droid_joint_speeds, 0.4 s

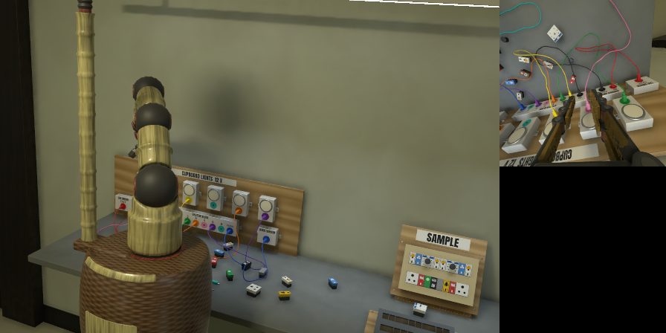R joints -36 44 20 59 -14 49 58, 702 431 286, 24 -5 -97, 23 97 1, 33. Torso joints 434. Base. Camera -1086 -675 968, 91 32 -27, 35 -93 8

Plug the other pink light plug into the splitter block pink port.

[-0.25, -0.08, 0.24, 0.20, -0.16, 0.00, 1.62, 0.75, 0.000, 0.000, 0.000, 0.000]
